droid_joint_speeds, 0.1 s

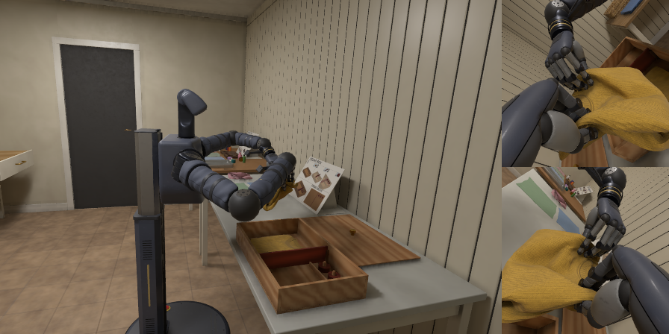R joints 72 59 -61 118 111 -50 -40, 470 -99 260, 25 35 -90, 4 93 37, 2, tips 13 29 123, 21 46 124, 4 48 126, -12 47 122, -28 49 109. L joints 100 50 -94 118 110 -31 -30, 470 15 260, 25 -35 -90, -3 93 -37, 3, tips 16 -34 125, 21 -53 127, 2 -50 126, -13 -47 122, -28 -49 109. Torso joints 662. Base. Camera 135 -1321 605, 15 97 -21, 99 -14 4

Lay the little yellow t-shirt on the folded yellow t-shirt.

[0.00, 0.00, 0.00, 0.00, 0.00, 0.00, 0.00, 1.00, 0.000, 0.000, 0.000, 0.000, 0.000, 0.000, 0.000, 0.000, 0.000, 0.000, 0.000, 0.000, 0.000, 0.000, 0.000, 0.00, 0.00, 0.00, 0.00, 0.00, 0.00, 0.00, 1.00, 0.000, 0.000, 0.000, 0.000, 0.000, 0.000, 0.000, 0.000, 0.000, 0.000, 0.000, 0.000, 0.000, 0.000, 0.000, 0.000, 0.000, 0.000, -0.11]
